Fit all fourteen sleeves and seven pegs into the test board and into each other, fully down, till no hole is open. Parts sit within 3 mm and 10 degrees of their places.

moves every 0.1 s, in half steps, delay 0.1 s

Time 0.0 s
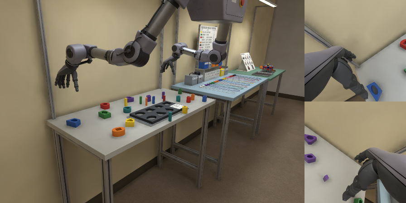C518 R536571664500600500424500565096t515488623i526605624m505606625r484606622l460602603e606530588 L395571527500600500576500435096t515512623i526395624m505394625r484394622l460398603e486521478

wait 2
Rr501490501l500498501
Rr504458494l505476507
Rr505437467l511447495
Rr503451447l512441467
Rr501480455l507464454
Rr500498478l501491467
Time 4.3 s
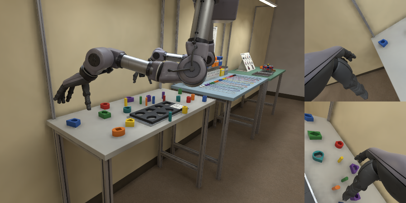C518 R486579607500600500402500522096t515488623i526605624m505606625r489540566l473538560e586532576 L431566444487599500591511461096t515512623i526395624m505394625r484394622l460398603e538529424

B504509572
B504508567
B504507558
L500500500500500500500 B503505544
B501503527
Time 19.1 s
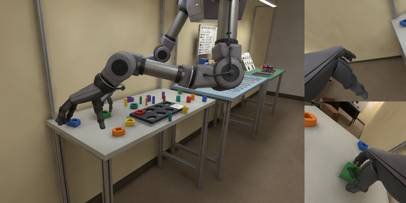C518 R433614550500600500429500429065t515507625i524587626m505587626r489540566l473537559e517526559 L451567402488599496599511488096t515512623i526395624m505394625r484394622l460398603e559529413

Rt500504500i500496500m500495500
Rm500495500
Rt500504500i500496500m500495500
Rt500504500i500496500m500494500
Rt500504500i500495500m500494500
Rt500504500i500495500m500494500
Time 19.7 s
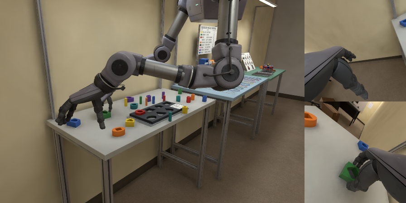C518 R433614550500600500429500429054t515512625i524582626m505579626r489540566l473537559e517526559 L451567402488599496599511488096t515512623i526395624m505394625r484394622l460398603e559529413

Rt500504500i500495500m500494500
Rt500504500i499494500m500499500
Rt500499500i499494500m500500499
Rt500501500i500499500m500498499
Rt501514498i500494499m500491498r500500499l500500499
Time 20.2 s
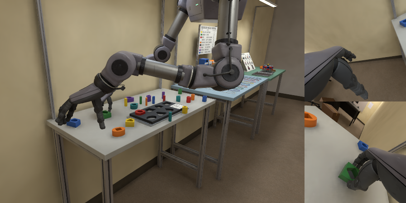C518 R433614550500600500429500429046t515514625i523574626m505575626r489540566l473537559e517526559 L451567402488599496599511488096t515512623i526395624m505394625r484394622l460398603e559529413

Rt502529494i499489497m500486496r500500497l500500498
Rt503537490i499484496m500483494l500500497
R500498500t503535490i499484496r500500497
R502484501t503536490i499482496m500481494r500500497l500500498
R504466504500502500500l500500498
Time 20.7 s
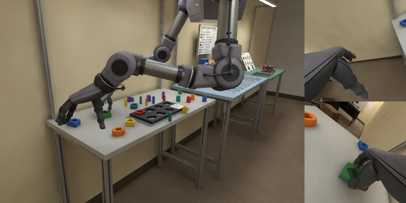C518 R433614550500600500429500429042t515516624i523573625m505573625r489540562l473537556e517526559 L451567402488599496599511488096t515512623i526395624m505394625r484394622l460398603e559529413

R517446511500508500500r500500497l500500498
R535436520500516500500
R563438534498528499500r500501497l500501498
R588450547498538499500
R605468558498544499500
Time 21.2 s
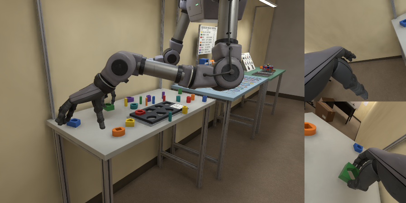C518 R439601554500600500422500437042t514516625i523573626m505573626r488541558l473538554e534532562 L450566402488599496599511488096t515512623i526395624m505394625r484394622l460398603e559529413

R609486559500546500500t504536489r500501499l500501498
R609494559500548500500
R609500559500548500500
R609502559500548500500
R609502559500546500500
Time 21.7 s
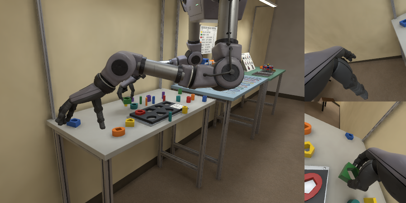C518 R467597569500600500404500474042t515516624i523573626m505573626r488542556l472539551e569531571 L451567402488599496599511488096t515512623i526395624m505394625r484394622l460398603e559529413

R612502561500548500500
R609502559500548500500
R609500559500548500500
R609500559500546500500
R611502560501546498500
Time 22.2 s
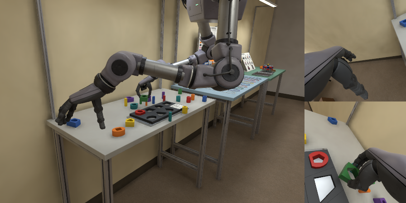C518 R494597584500600500401500515042t515516624i523573626m505573626r488542556l472539551e595520578 L451567402488599496599511488096t515512623i526395624m505394625r484394622l460398603e559529413

R611504560501548498500
R609504559500548500500
R605508558500546500500
R592524549500540500500
R567538536500530500500
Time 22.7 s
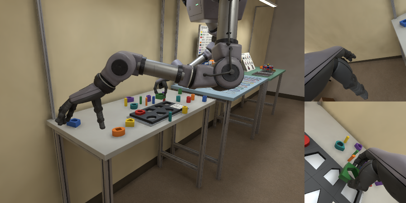C518 R522597600500600500415500553042t515516624i523573626m505573626r488542556l472539551e610504588 L451567402488599496599511488096t515512623i526395624m505394625r484394622l460398603e559529413

R536540518498518499500
R515534510
R503520504500502500500
hold
hold
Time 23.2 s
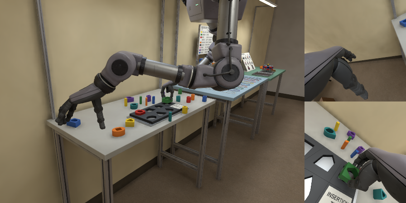C518 R532606605500600499424501565042t515516624i523573626m505573626r488542556l472539551e611504587 L451566402488599496599511488096t515512623i526395624m505394625r484394622l460398603e559529413

hold
R498502499
R497504501503500499500
R497504501505500498500t505535490m500481493r500501499l500501500
R499504502
R499508502503500499500
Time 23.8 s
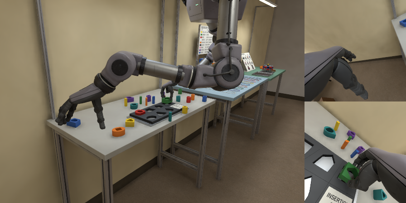C518 R531606605501600501424500565042t515516624i523573626m505573626r488543556l472539551e610505586 L451567402488599496599511488096t515512623i526395624m505394625r484394622l460398603e559529413

R499510502
R497510501
R500510500
R500510500
R500512500
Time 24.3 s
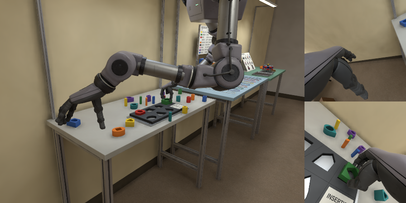C518 R531609605501600503424499565042t516516624i523573626m505572626r488543555l472540551e609506585 L451567402488599496599511488096t515512623i526395624m505394625r484394622l460398603e559529413

R500514500
R499514497
R497514496
R497514496
hold
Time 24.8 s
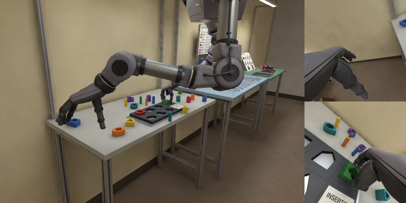C518 R531611606501600503424499565042t514516624i523573625m505573626r488543555l472540551e608508585 L451567402488599496599511488096t515512623i526395624m505394625r484394622l460398603e559529413

R499500497
hold
R497502496
hold
hold
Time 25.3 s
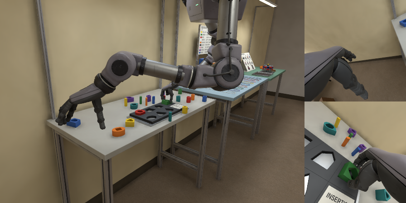C518 R531611606501600503424499565042t515516624i523573625m505572625r488543555l472540551e608508585 L451567402488599496599511488096t515512623i526395624m505394625r484394622l460398603e559529413

hold
R498498495
R498492495
R497486496
R499482497
R500478500
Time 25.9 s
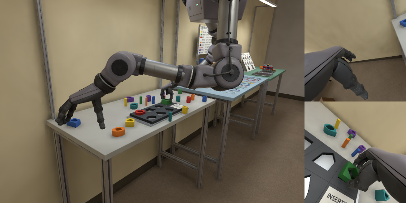C518 R531609605501600503424499565042t516516624i523573626m505572625r488543555l472540551e609507585 L451567402488599496599511488096t515512623i526395624m505394625r484394622l460398603e559529413

R502478501
R500482500
R500490500
R498498499
R500506500
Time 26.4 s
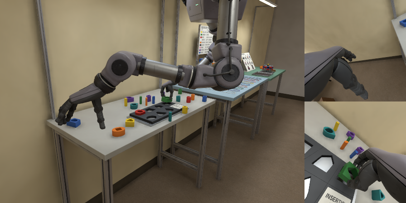C518 R531605605501600502424499565042t516516624i523573626m505572625r488543555l472540551e611504587 L451566402488599496599511488096t515512623i526395624m505394625r484394622l460398603e559529413

hold
hold
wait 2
R498502499504498496500
R498504499509496491500t502536490i499483496
R496504498513496488500
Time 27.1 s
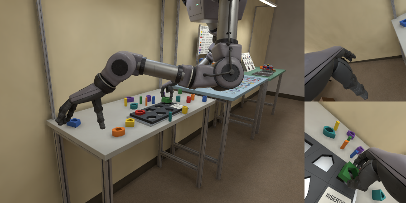C518 R531606605502600504424499565042t516516624i523573626m505572625r488543555l472540551e610505586 L451567402488599496599511488096t515512623i526395624m505394625r484394622l460398603e559529413

R498504499512496490500
R500508500508498493500
R500510500
R500512500
R500512500
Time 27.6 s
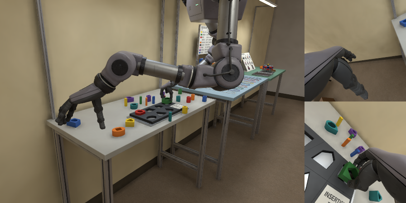C518 R531608606509599511422500563042t515516624i523573626m505572625r488543555l472540551e609509582 L451567402488599496599511488096t515512623i526395624m505394625r484394622l460398603e559529413

R500512500
R498510499
R500512500
R502514501
R504514502
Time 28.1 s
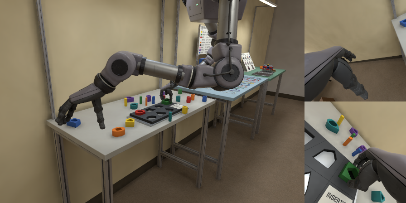C518 R531610605509599511422500563042t515516624i523573626m505572625r488543555l472540551e607510581 L451566402488599496599511488096t515512623i526395624m505394625r484394622l460398603e559529413

R505514503
hold
R500500500
hold
hold
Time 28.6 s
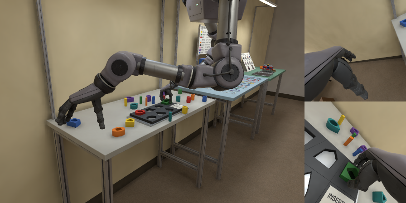C518 R530611605509599511422500563042t515515624i523572626m505571624r488543555l472540551e607511580 L450567402488599496599511488096t515512623i526395624m505394625r484394622l460398603e559529413

hold
R502502501
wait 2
R502498501
R502494501
R500490500
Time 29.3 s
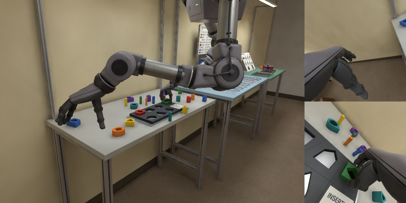C518 R530611605509599511422500563042t515515624i523572626m505572625r488543555l472540551e607511580 L451567402488599496599511488096t515512623i526395624m505394625r484394622l460398603e559529413

R498484499
R500480500
R500478500
R500482500
R500488500
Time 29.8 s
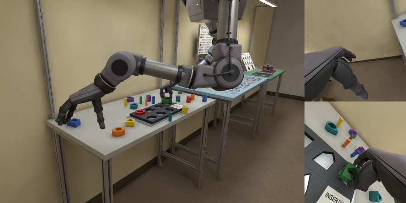C518 R530606605509599511422500563042t515515624i523572626m505572625r488543555l472540551e609509581 L451567402488599496599511488096t515512623i526395624m505394625r484394622l460398603e559529413

R500496500
R500504500
hold
hold
hold
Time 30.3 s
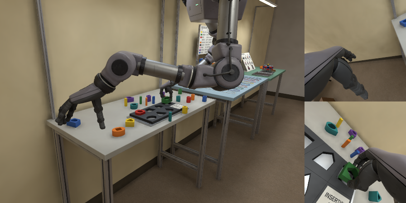C518 R531606605509599511422500563042t515515624i523572626m505572625r488543555l472540551e609508582 L451566402488599496599511488096t515512623i526395624m505394625r484394622l460398603e559529413

R500502500499500502500
R504506502492502507500
R506508505487502512500
R506508505491502509500
R501510503
R499512497
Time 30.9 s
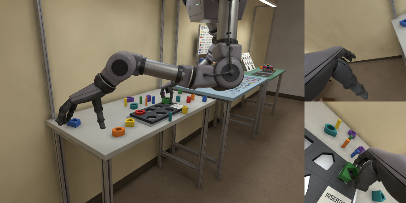C518 R531608606503600506423499564042t515515624i523572626m505572625r488543555l472540551e610506585 L451567402488599496599511488096t515512623i526395624m505394625r484394622l460398603e559529413

R498510499
R500510500
R500510500
R498512499
R499514497
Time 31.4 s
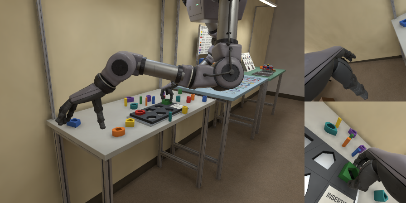C518 R531610606503600506423499564042t514515624i523572626m505572625r488543555l472540551e608508584 L451567402488599496599511488096t515512623i526395624m505394625r484394622l460398603e559529413

R497514496
R497514496
hold
R497498496
hold
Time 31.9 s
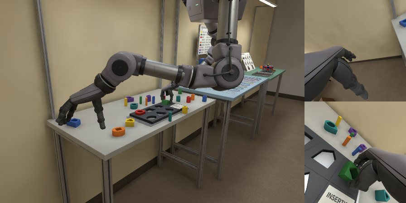C518 R531612606503600506423499564042t514515624i523572625m505572625r488543555l472540551e608509583 L451567402488599496599511488096t515512623i526395624m505394625r484394622l460398603e559529413

R497500496
hold
hold
hold
R497496496
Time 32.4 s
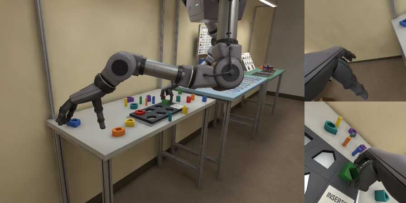C518 R531611606503600506423499564042t514515624i523572626m505572625r488543555l472540551e608508584 L451567402488599496599511488096t515512623i526395624m505394625r484394622l460398603e559529413

R497492496
R497486496
R501482498
R502480501
R500480500
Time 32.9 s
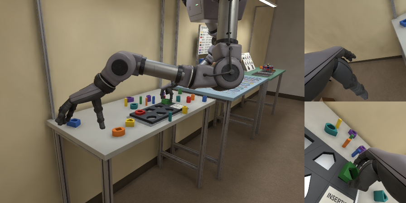C518 R531609605503600505423499564042t514515624i523572626m505572625r488543555l472540551e609507584 L451566402488599496599511488096t515512623i526395624m505394625r484394622l460398603e559529413

R498484499
R500490500
R499498502
R499504502
R500506500
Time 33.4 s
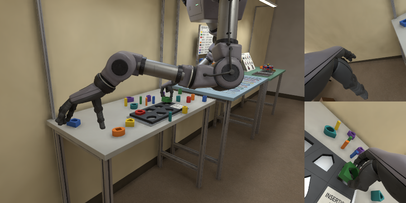C518 R531606605503600505423499564042t514515624i523572626m505572625r488543555l472540551e610505585 L451567402488599496599511488096t515512623i526395624m505394625r484394622l460398603e559529413

hold
hold
hold
R500500500504500497500
R498502499509502491500
R496504498513502488500
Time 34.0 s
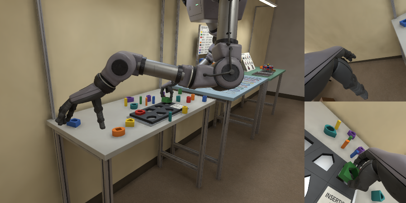C518 R531606605504600506423499564042t514515624i523572626m505572625r488543555l472540551e610506585 L451567402488599496599511488096t515512623i526395624m505394625r484394622l460398603e559529413

R496506496515502488500
R498506499512500490500
R498510499
R499510502502500496500
R500512500
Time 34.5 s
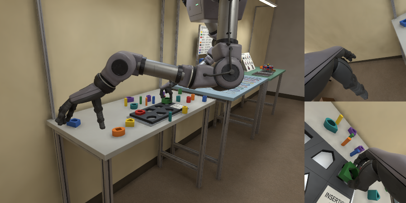C518 R531608605512598516423499564042t514515624i523572626m505572625r488543555l472540551e608511579 L451566402488599496599511488096t515512623i526395624m505394625r484394622l460398603e559529413

R501512498
R500512500
R500510500
R500512500
R500512500
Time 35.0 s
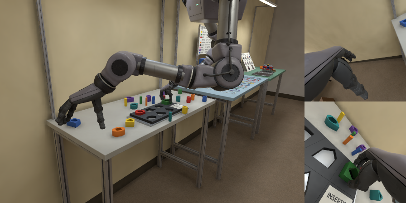C518 R531611605513598516424500564042t514515624i523572626m505572625r488543555l472540551e606512578 L451567402488599496599511488096t515512623i526395624m505394625r484394622l460398603e559529413

R500512500
R500508500
R500508500500500500500
hold
hold
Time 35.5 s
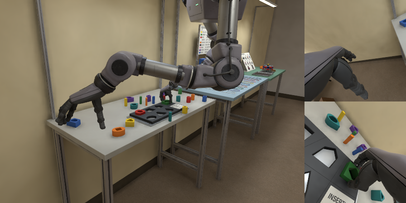C518 R531612605513598516424499564042t514515624i523572625m505572625r488543555l472540551e605513577 L451567402488599496599511488096t515512623i526395624m505394625r484394622l460398603e559529413

Rt503528494i499488497m500487496
R502504501t501510499i500496499m500495499
Rt500499500i500501500m500501500
hold
Rm500501500
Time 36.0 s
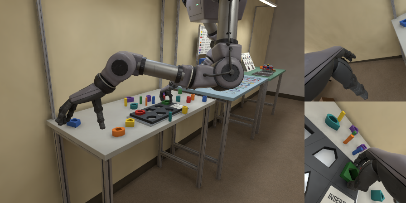C518 R531613605512598516423499564045t514512625i523572625m505572625r488543555l472540551e606513577 L451567402488599496599511488096t515512623i526395624m505394625r484394622l460398603e559529413

Rt500501500i500502501m500501500
Rt500499500i500505501m500503500
R501502498t501497500i501510501m500507500r500499503l500499502
R501494498t501495499i501515500m500509500r500497506l501498505
R500480500t501498500i501515500m500507500r500497506l501498506
R499458502t500501500i501506500r500499506l500499505
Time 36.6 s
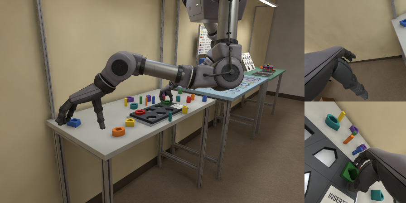C518 R531612605513598516424499564059t515508624i524583626m505581625r488541560l473538555e606513577 L451567402488599496599511488096t515512623i526395624m505394625r484394622l460398603e559529413

R494444504499500502500i500499500r500500505l500500503
R463456506498500508500t500502500i500496500l500500502
R428476509495500513500
R406486513495502515500
R406486518495502515500
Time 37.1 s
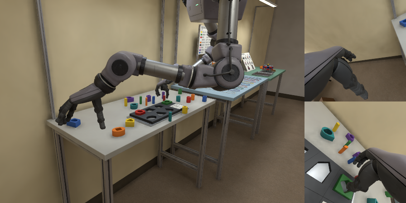C518 R521602606507599514424496565058t515510624i524584625m505583625r489540566l473538559e607511582 L451567402488599496599511488096t515512623i526395624m505394625r484394622l460398603e559529413

R410486524495502515500
R412486532495504515500
R417488545491506513500
R428494558490508511500
R455504576489512504500
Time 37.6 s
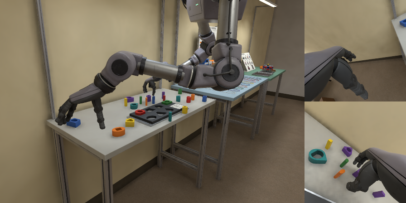C518 R498599615495600507427491568058t515510624i524584625m505583625r489540566l473538559e593516589 L451566402488599496599511488096t515512623i526395624m505394625r484394622l460398603e559529413

R487514583490516497500
R512518578492516494500
R523516561495514493500
R522514540497510492500
R516510526
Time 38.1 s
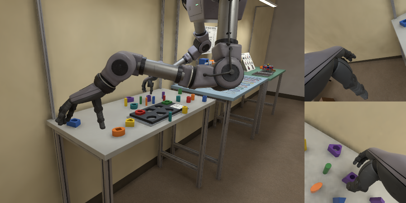C518 R497603632498600500436499577058t515510624i524584625m505583625r489540566l473538559e584513601 L451567402488599496599511488096t515512623i526395624m505394625r484394622l460398603e559529413

R507504513501502498500
hold
hold
hold
R501506498t500503500i500497500m500496500
R501512498t500504500i500498500m500498500
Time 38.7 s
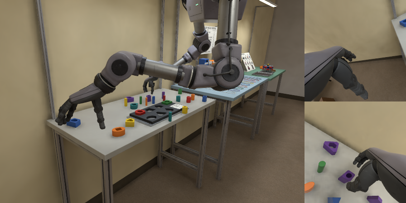C518 R499603635500600500437500578058t515510624i524584625m505583625r489540566l473538559e584513603 L451567402488599496599511488096t515512623i526395624m505394625r484394622l460398603e559529413

R501518498498502499500t501515499i499493500m500493499r500500498l500500499
R500522500t500502500i500498500m500498500r500500501l500500501
R502526501t500506499i500495499m500496499r500499500l500500501
R500524500t500495500i500501500m500502500r500500501
R501518498
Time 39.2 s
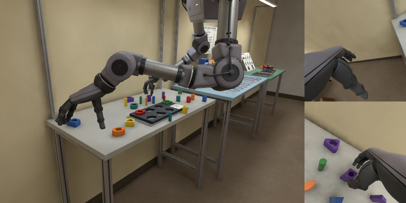C518 R499608635500600499438501578044t515518624i523578625m505577625r489540566l473538560e582516600 L451567402488599496599511488096t515512623i526395624m505394625r484394622l460398603e559529413

R501512498
hold
hold
R499500502
hold
Rt500502500i500498500m500499500
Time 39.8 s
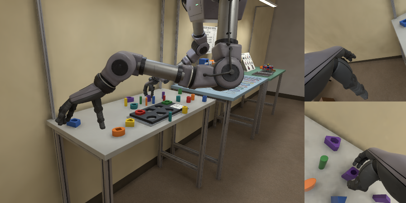C518 R499611635500600499438500578049t515515624i523579626m505579625r489540566l473538560e580517598 L451567402488599496599511488096t515512623i526395624m505394625r484394622l460398603e559529413

Rt500505501i500495500m500496501
hold
Rt500504500i499495500m500495500
Rt500505500i499495500m500494500
Rt500505500i499494500m500494500
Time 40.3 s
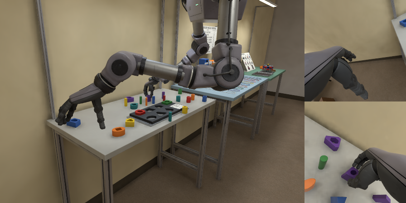C518 R499611635500600499438500578038t515520625i523573626m505574626r489540566l473538560e580517598 L451567402488599496599511488096t515512623i526395624m505394625r484394622l460398603e559529413

Rt500504500i499494500m500495500
Rt500505500i499494500m500494500
Rt500501500i500499500m500494500
Rt500507499i500496499m500497499
Rt501518495i499491497m500494497r500500498l500500498
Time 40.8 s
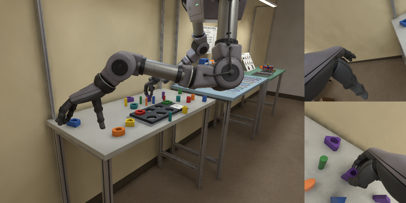C518 R499611635500600500438500578030t515523625i522568626m505567626r489540566l473538560e580517598 L451567402488599496599511488096t515512623i526395624m505394625r484394622l460398603e559529413

Rt502529491i499486496m500489495r500500497
R500498500t503530489i499485495m500487494r500500497l500500497
R498484499t503530489i499484495m500486494r500500497
R501466498t504529490r500500497l500500498
R506442496500502500500r500500497l500500498
